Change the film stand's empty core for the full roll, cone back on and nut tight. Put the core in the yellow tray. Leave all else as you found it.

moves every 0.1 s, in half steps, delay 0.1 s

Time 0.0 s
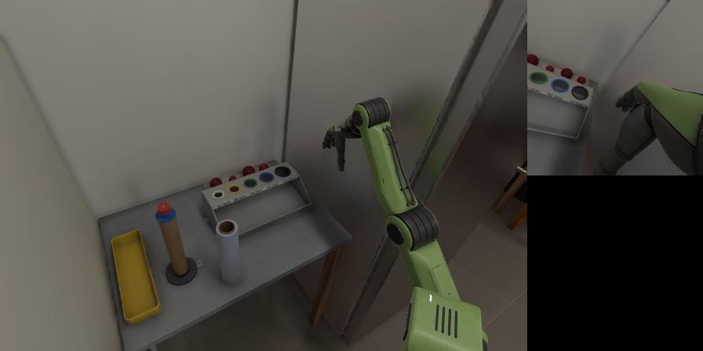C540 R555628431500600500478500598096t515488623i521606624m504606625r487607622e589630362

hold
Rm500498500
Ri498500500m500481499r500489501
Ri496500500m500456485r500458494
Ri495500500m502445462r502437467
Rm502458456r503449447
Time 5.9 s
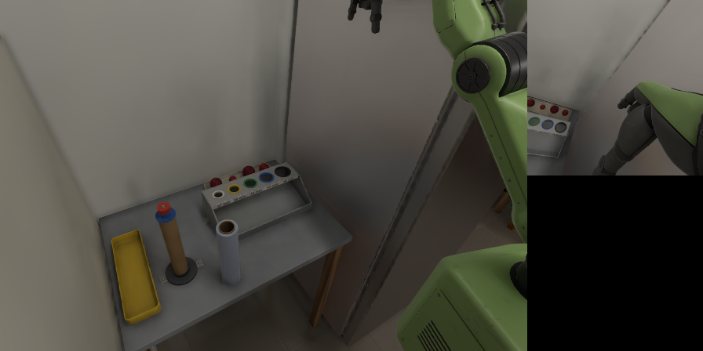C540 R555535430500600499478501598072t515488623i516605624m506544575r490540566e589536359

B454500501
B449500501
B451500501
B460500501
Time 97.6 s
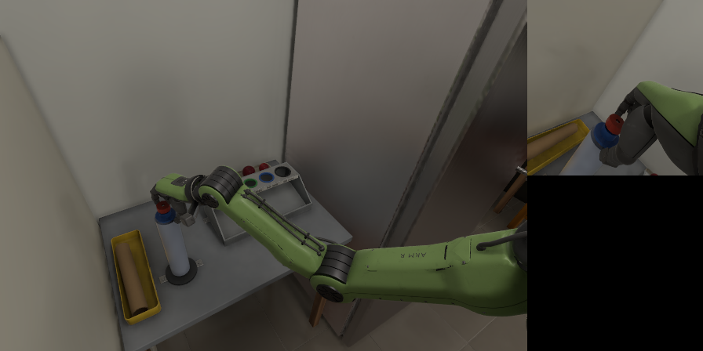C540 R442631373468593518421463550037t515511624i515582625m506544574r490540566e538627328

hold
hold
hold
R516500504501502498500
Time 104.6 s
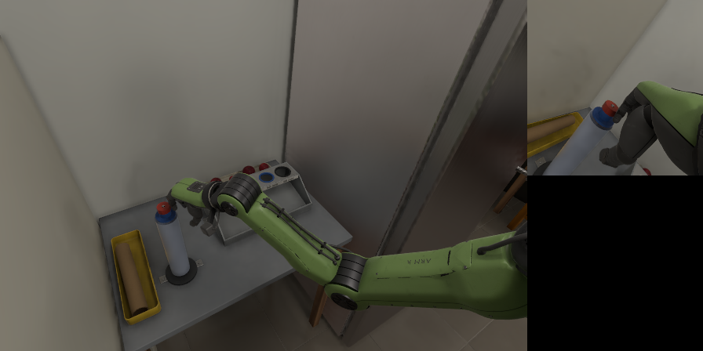C540 R451632370468593521421462548031t515511624i516571625m506544574r490540566e546633327

R488502476497496501500i499510501
R481500479497496501500i499510500
R471500486497496501500i500510500
R465500498i500511500
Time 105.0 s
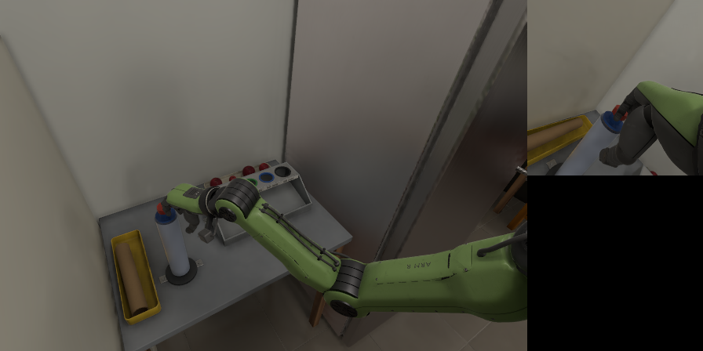C540 R449632366467593518420463547033t515511624i515575625m506544574r490540566e543633324

R470500514i499512500
R479500523i499509500
R492498516502500501500
R499498506i499502500
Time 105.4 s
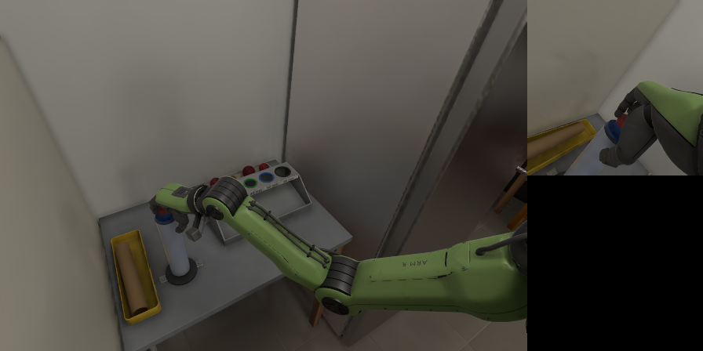C540 R443632368467593517420463546040t515511624i515588625m506544574r490540566e540630325

R502500501500500500500i500496500
R500500500i500494500
Ri500493500
Ri500493500
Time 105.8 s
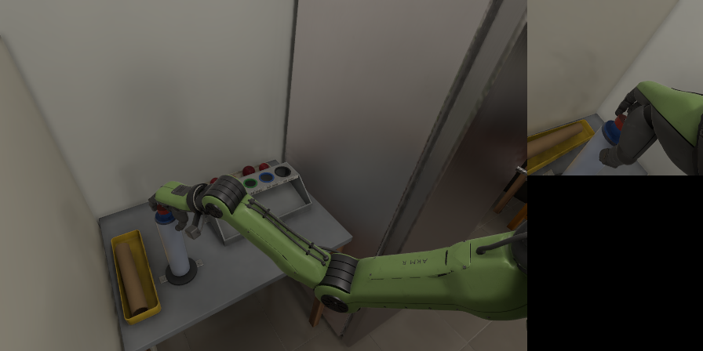C540 R443632368467593518420463546039t515511624i515587625m506544574r490540566e540629326

hold
R503500504i500493500
R503500508500502500500i500493500
R503500513i500493500
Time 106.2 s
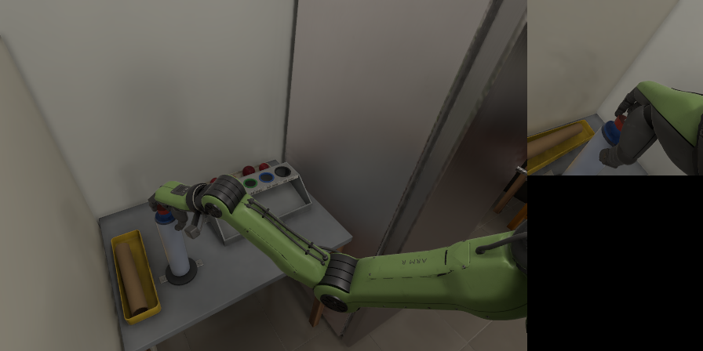C540 R443632368467593518420463546038t515511624i515585625m506544574r490540566e540629326

R504502513501502498500
R508502515i499494499
R510502516500502500500
R511502514500502500500
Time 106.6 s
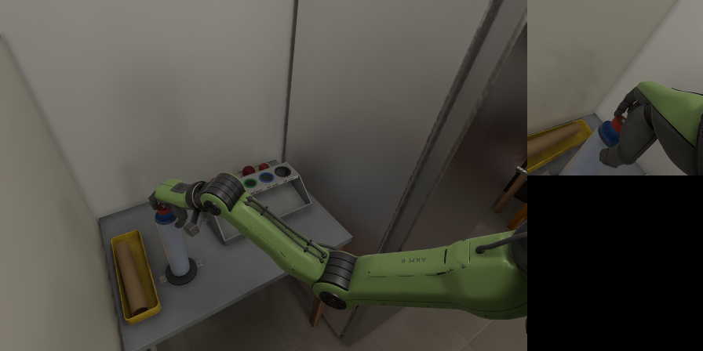C540 R443632371468593519420463547038t515511624i516584625m506544574r490540566e540629327

R512500511500502500500i498492500
R515500510500502500500
R516500508502502501500i499490500
R516500504
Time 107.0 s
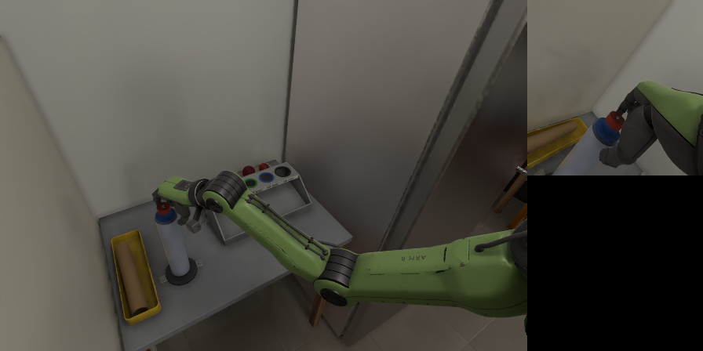C540 R444632373468593520421463548038t515511624i514585625m506544574r490540566e541629328

R515500501500502500500i501490500
R514500498i502491500
R513500496501500498500
R513500493i503492500
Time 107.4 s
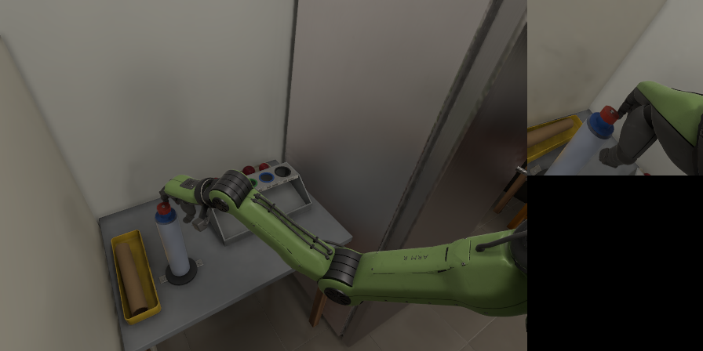C540 R447632375468593521422462549037t515511624i513582625m506544574r490540566e543630329

R513502493
R512502490i503493500
R509500487
R507500486
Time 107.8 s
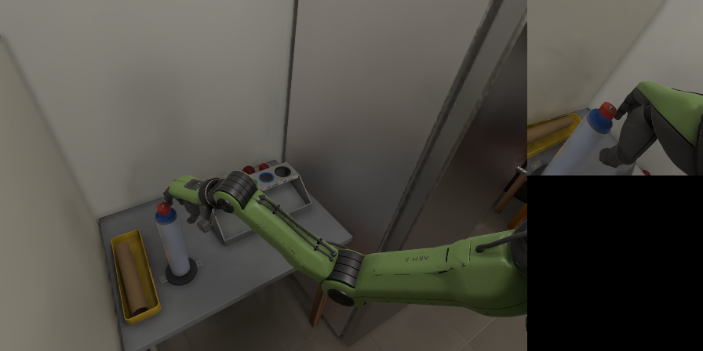C540 R450632374469593521421462549036t515511624i514580625m506544574r490540566e544631329

R507500486i502496500
R505500485
R503500486i502499500
R498500490i502501500
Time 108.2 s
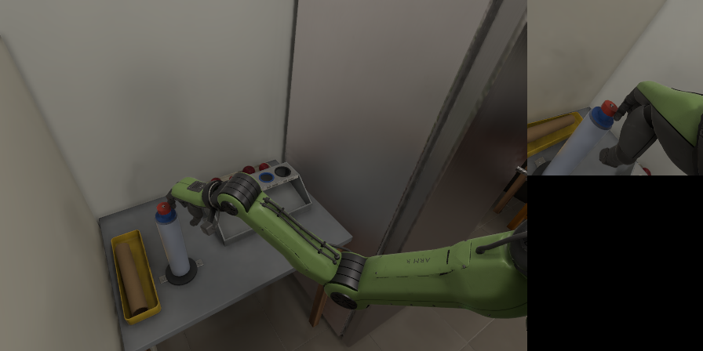C540 R452632372469593521421462549034t515511624i516576625m506544574r490540566e546633328

Ri501504500
Ri501505500
Ri500506500
Ri500507500
R500500496i500508500
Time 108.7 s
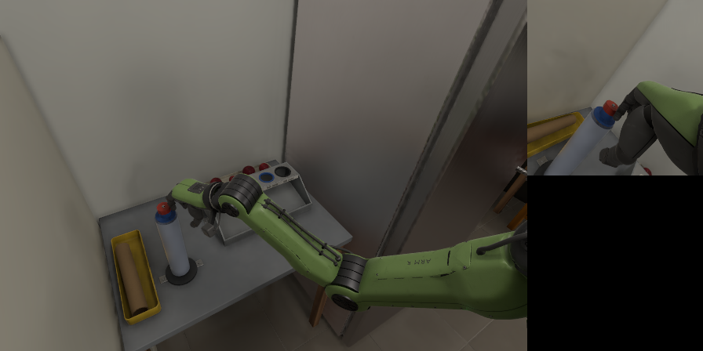C540 R452632371469593521421463549034t515511624i516576625m506544574r490540566e546633328

R510500494i500509500
R510500503i500509500
R498500521502502501500
R482500531502502501500i499499500
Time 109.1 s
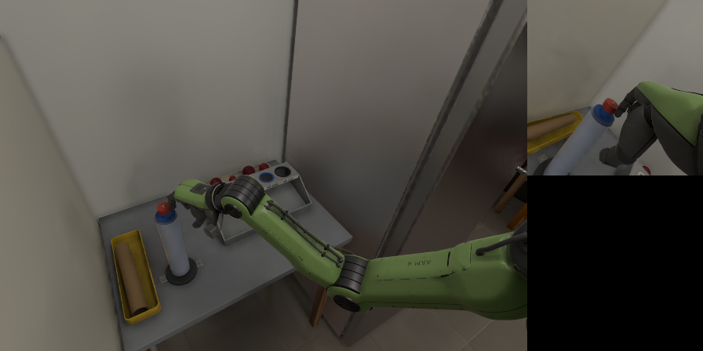C540 R453632373469592522422462549039t515511624i516586625m506544574r490540566e547633329

R467500526
R458500512498498499500i499497500
R457500496497496501500
R467498490500494500500t500493500i500506500
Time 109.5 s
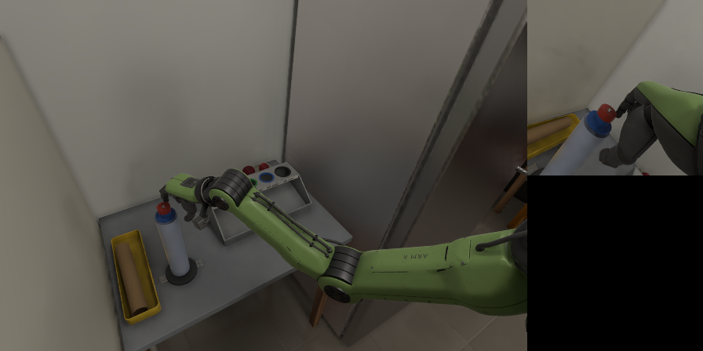C540 R446632376469593521421463549038t515511624i515583625m506544574r490540566e542629330

R483498494504494497500
R495496497506492492500
R496496498512490486500t500498500
R495494497513486482500
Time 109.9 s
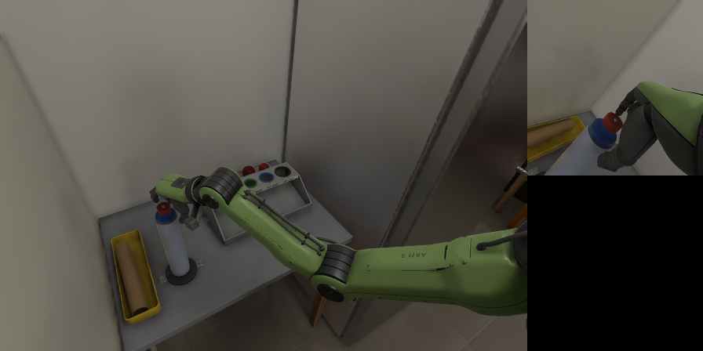C540 R442632375473593524416465542047t515504624i515589625m506544574r490540566e537626329

R494494495517482479500
R494494495518480478500
R494494495518480478500
R494492495517478479500
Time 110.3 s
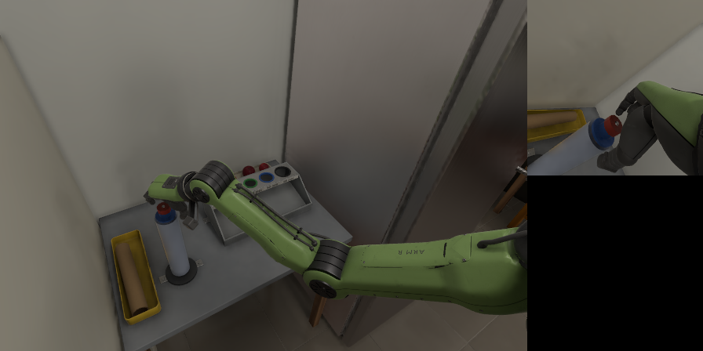C540 R441631374484593533406475525047t515504624i515589625m506544574r490540566e533622329

R494494495517478479500
R495496497517478479500
R495494497517478479500
R496494496516478481500
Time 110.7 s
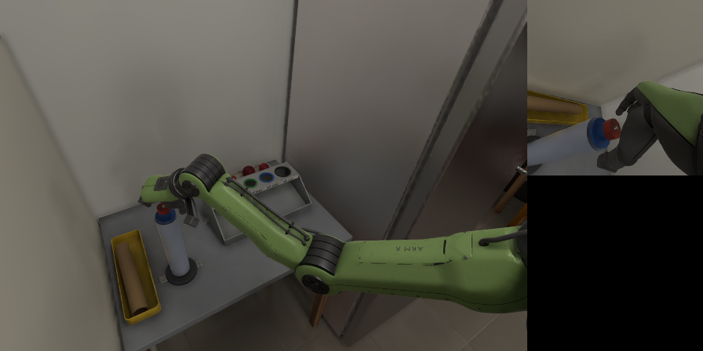C540 R440629374492590543401489506047t515504624i515589625m506544574r490540566e529617328

R496494496514480485500
R496496496511484488500
R497498496507488490500
R498498499504494493500
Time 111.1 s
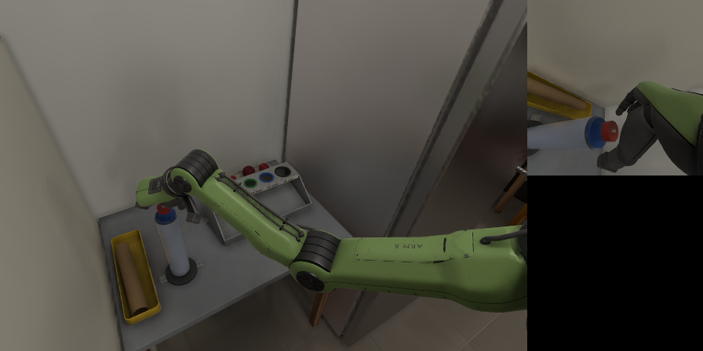C540 R440628374495587549400499492047t515504624i515589625m506544574r490540566e527615328

R500500500501498498500
hold
R500500500500500500500
hold
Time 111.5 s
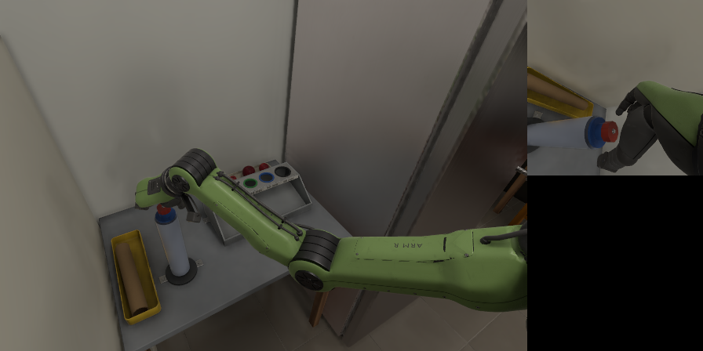C540 R440628374496587550400500491047t515504624i515589625m506544574r490540566e526614328

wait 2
Rt500497501i502505501m500500510
Rt500491501i505510501m499510531
Rt500487499i506514499m499538546
Rt500488498i507511499m500554540
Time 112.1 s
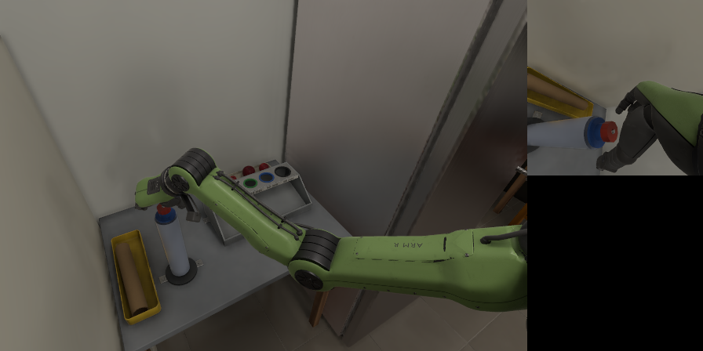C540 R440628374496587550400500491059t515498625i518597626m505547596r490540566e526614328

Rm501545521
Rt500496499m501528503
Rm501514499
hold
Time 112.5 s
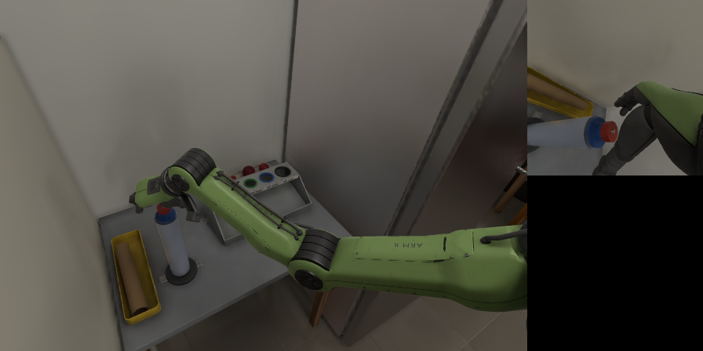C540 R440628374496587550400500491096t515488623i523605625m506598627r490540566e526614328

Rt500507502i500492501m501492500
R501502498t500511502i500488501m500489500
Rt500511501i500490500m500489500
Rt500511500m500489500
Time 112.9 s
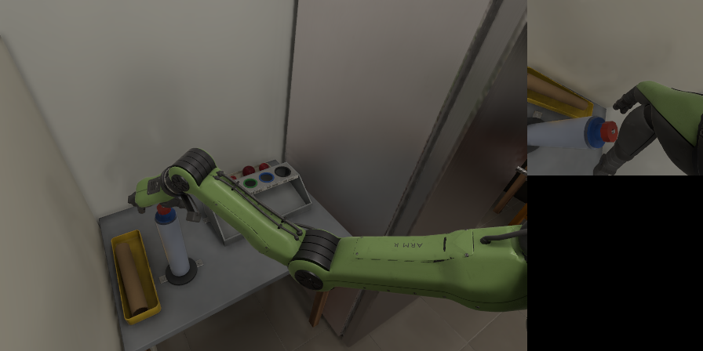C540 R440629374496587550400500491083t515496625i523593627m506596626r490540566e526615328

Rt500509500i500494499m500489500
Rt500510500i500490500m500488500
Rt500510500i500489500m500488500
Rt500509500i500490500m500495500
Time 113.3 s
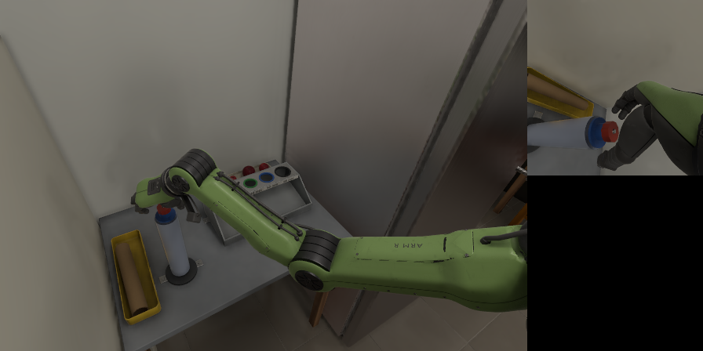C540 R440629374496587550400500491064t515506625i523587626m506584626r490540566e526615328

Rt500509500i500496500m500494500
Rt500502500i500495500
Rt500503500i500496500
Rt500502499i500497499m500498499
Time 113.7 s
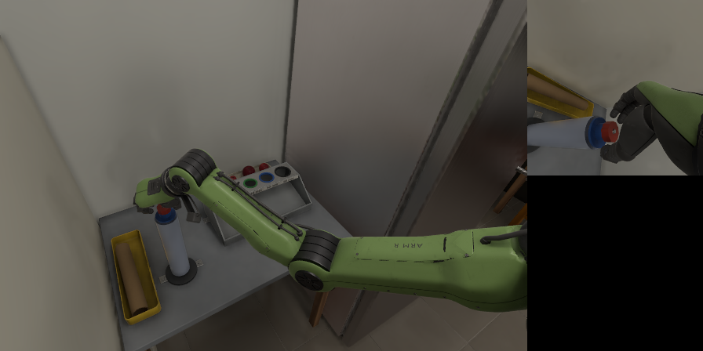C540 R440629373496587550400500491045t515516625i523577626m506575626r490540566e526615328

Rt501512498i500494499m500494498r500500498
Rt500502500i501500500m500500499r500500501
Ri500501500m500502500r500500501
Rm500503501
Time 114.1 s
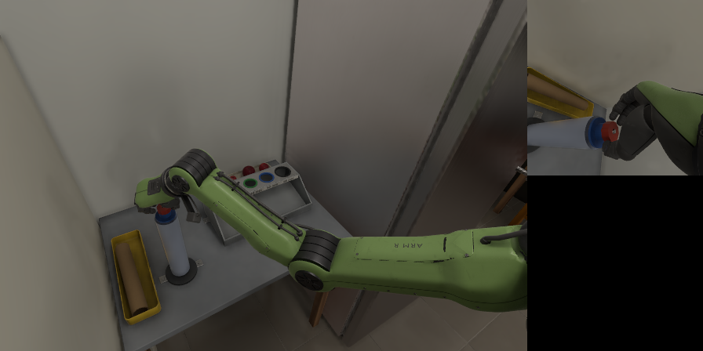C540 R440629373496587550400500491035t515522624i524573625m506572624r490540565e526615328

R500502500
hold
R500504500
hold
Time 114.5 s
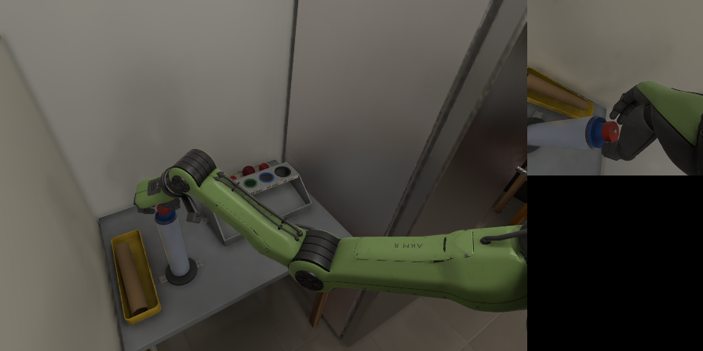C540 R440629374496587550400500491040t515519625i523574625m506574625r490540566e526615328

R500502500t500507499i500496500m500495500
hold
Rt500506500i500496500m500495500
Rt500503500i500496500m500495500
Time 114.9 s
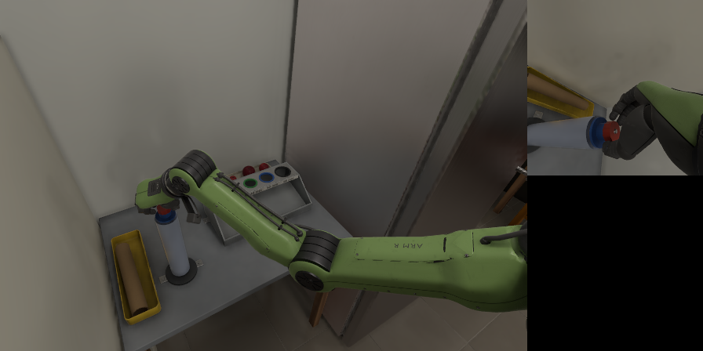C540 R440629374496587550400500491032t515524624i523572625m506571625r490540566e526615328

Rt500498500i500496500m500495500
Ri500496500m500499500
Rt500505499i500499500m500497499
Rt502521495i499492498m500491496r500500498
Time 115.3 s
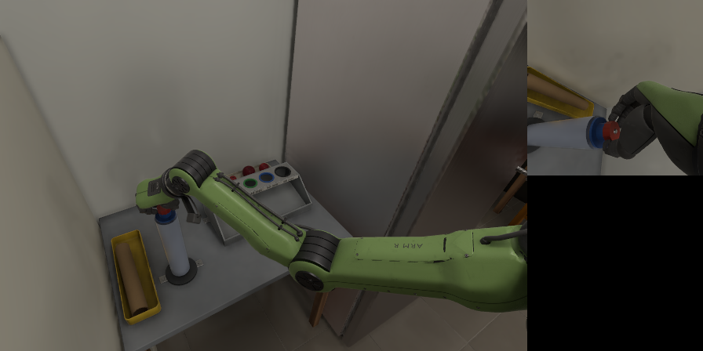C540 R439629374496587550400500491029t515523624i523568625m506567626r490540566e526615328

Rt503534488i498486495m499484493r500500497
Rt504538484i498482494m499481492
R498500499498502499500i498481493r500500497
R498498499496506500500i498481494m499481492r500500497
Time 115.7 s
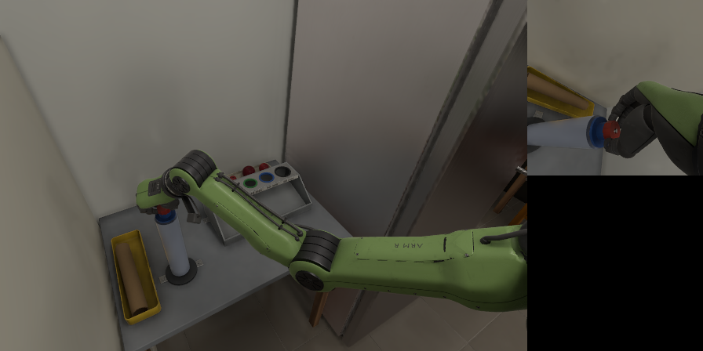C540 R440629374496587550400500492024t515527624i523567625m506566625r490540563e526614328

R499498502490510502500
R499498502484516501500r500500497
R498496504478522500500
R497496505475526501500
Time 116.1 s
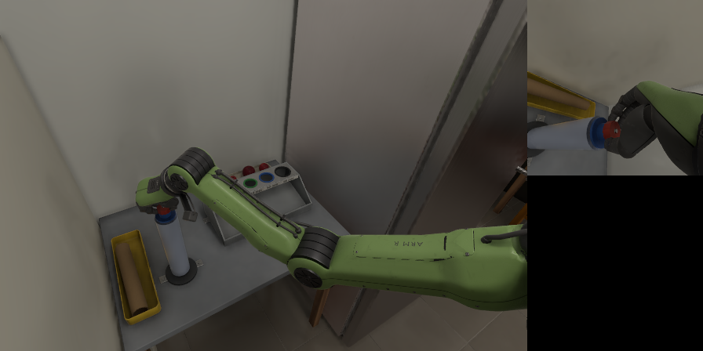C540 R440629374500591541400499501023t514527624i524566625m505565625r490540560e525611329

R497496505476528503500t506537484r500501498
R498498504478528504500
R498498504478530504500
R500498504477532506500m500483492r500501498
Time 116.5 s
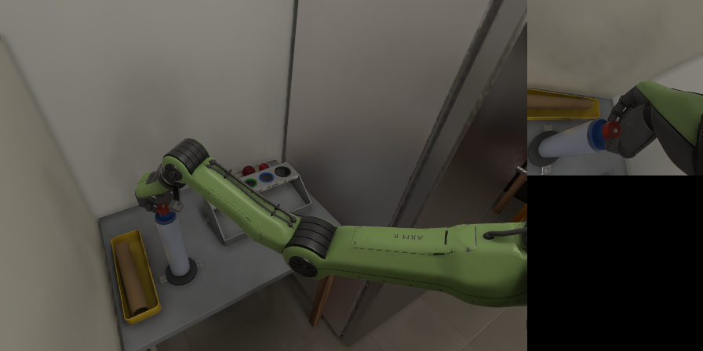C540 R440629374505597524403499522023t513527624i524566625m505565625r490541558e523607331

R500498504479532507500
R500498504480530508500
R502498505479532510500
R502498505481532511500t510537483m501483493r500501500
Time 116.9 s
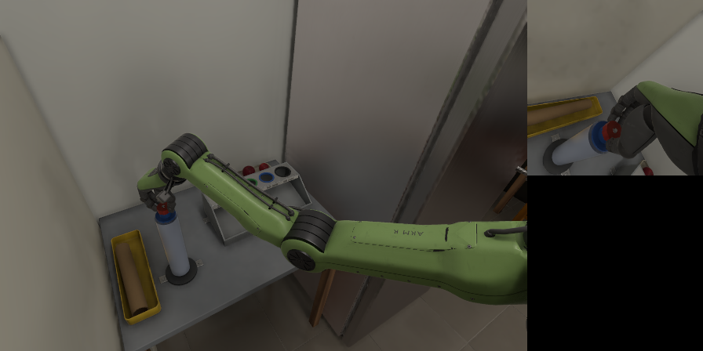C540 R439629374504600509409500542022t511527624i524565625m505565624r490542556e523606332

R502498505483532512500
R503500504482532513500
R504500502482532513500
R504500502484532514500
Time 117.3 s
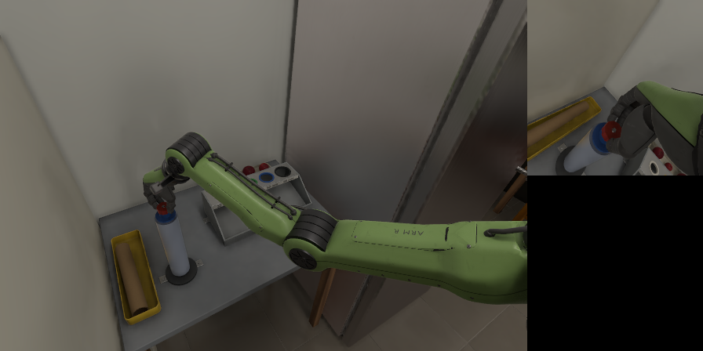C540 R440629374494600494424499564022t510528624i524565625m507566624r490543556e524607333

R504500502483530516500t513537483
R504500502485530517500
R504502502484530519500
R504502502487528518500t516537483i496483493m498481493
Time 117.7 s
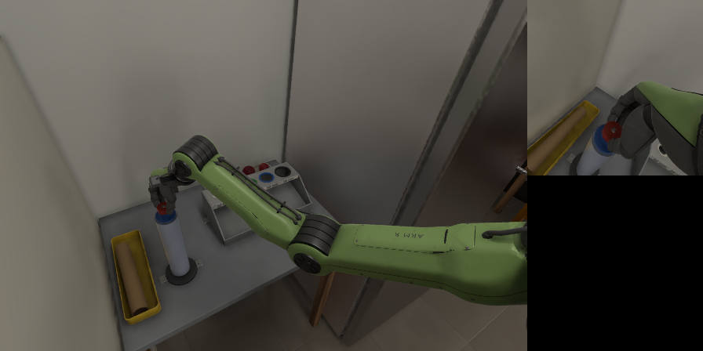C540 R440629374480597485440499580022t509528623i525565625m508566624r490543556e527612333

R504502502490522515500
R502502501492516512500
R502502501495510506500t517537483i497482493
hold
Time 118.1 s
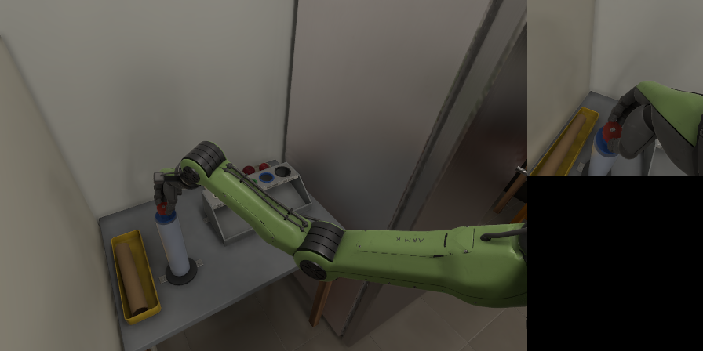C540 R440629374468593483451500587023t509528623i523566625m508566625r490543556e530615333

Rt518537483
hold
hold
Rt511522493i498489496m498489496
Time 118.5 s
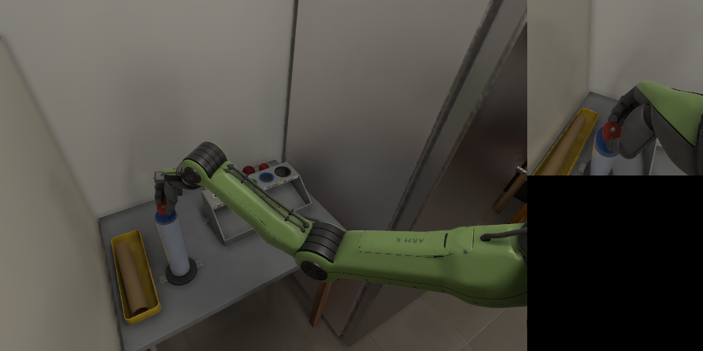C540 R440629375468593482452500587023t510528623i523566625m507566625r490543556e530615333

Rt501502500i500499500m500499500
Rt500499500i500501500m500501500
Rt500498500i500502500m501502500
Rt501497500i500504500m500503500
Rt502492500i500507500m500507500r500499502
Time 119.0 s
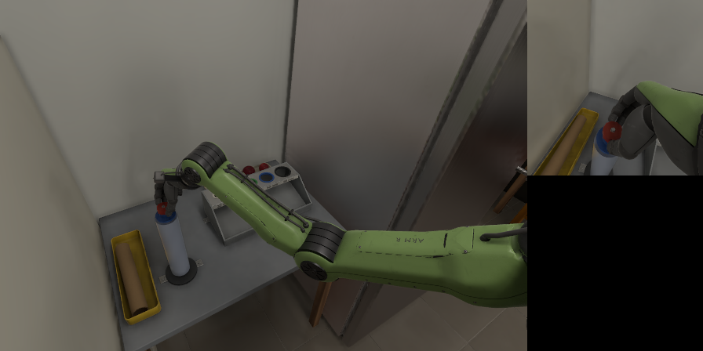C540 R440629374467593482452500588027t509526624i523568625m507568625r490543556e530615333

Rt505492500i500507500m499507500r500499505
Rt504495500i500503500m499503500r500497506
Rt503499501r500498506
Rt502501501r500499505
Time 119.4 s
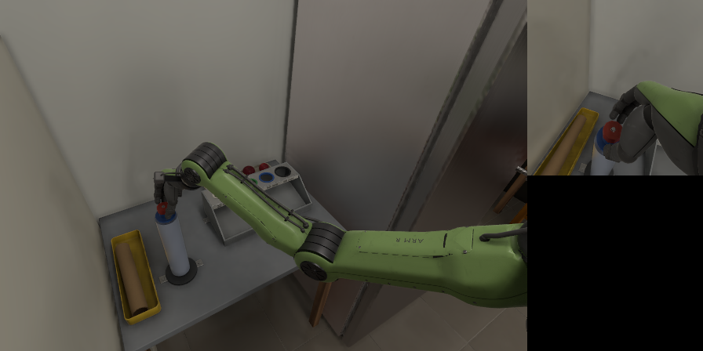C540 R440629375467593482452500588042t513518624i523575625m507575625r490541561e530615333

R500498500501498498500
R498498499502494496500t501501500r500500502
R498500499506490492500
R496500498508484488500r500500501
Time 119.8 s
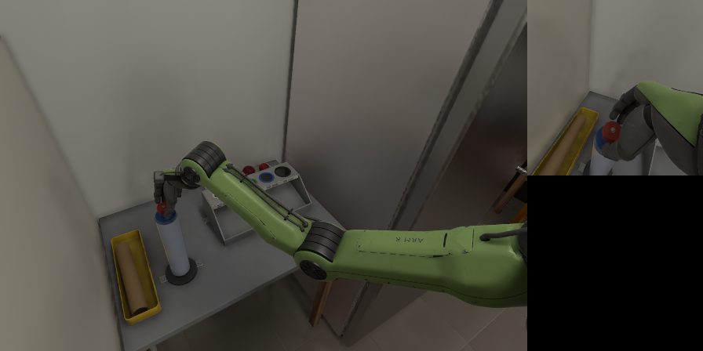C540 R440629375470594483450500587040t515519625i523574625m506574625r490540565e529614333

R496498500510478485500
R496498500513474482500
R496500498515472483500
R497498496514472485500
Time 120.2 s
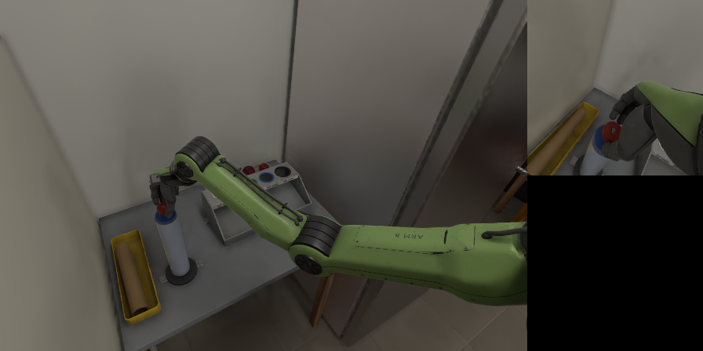C540 R440629375484598487436500576040t515520624i523574625m506574625r490540566e526609334

R497498496514472485500
R496498498516470486500
R497500496517470488500
R497500496517470488500
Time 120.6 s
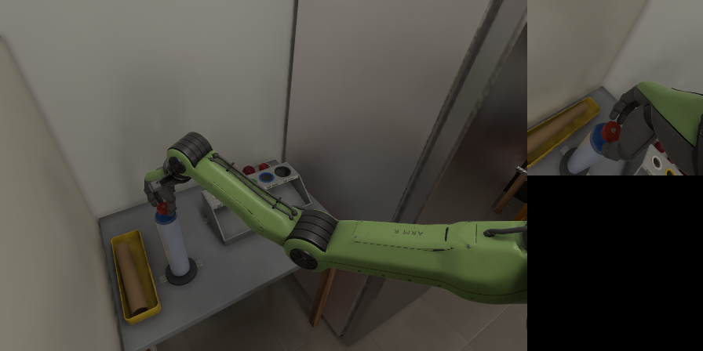C540 R440629375497600497420500560040t515520624i523574625m506574625r490540566e524606333

R497500496517470488500
R497500496518470491500
R498500495520470492500
R500500496520470492500
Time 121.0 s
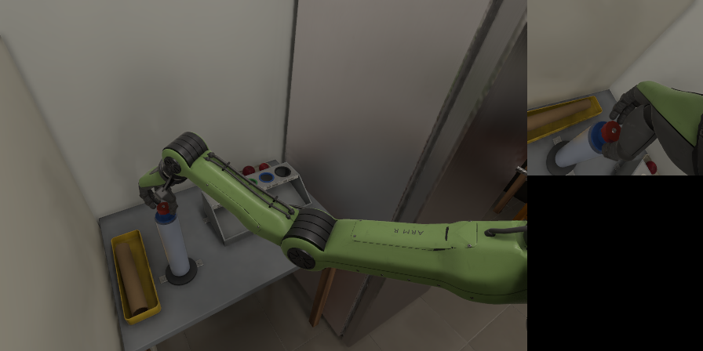C540 R439629374504599510409499540040t515520624i523574625m506574625r490540566e523606332

R500502496519472494500
R500502496521472495500
R500500496521474495500
R500500496520476497500
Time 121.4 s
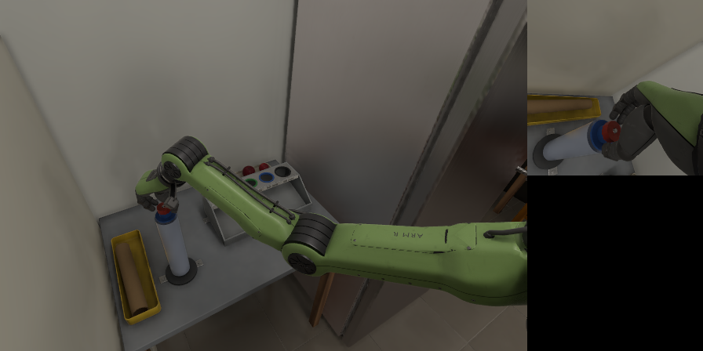C540 R439629374505596527402500519040t515520624i523574625m506574625r490540566e523608331

R500500496514480498500
R502500496510488498500
R501500498507492499500
hold
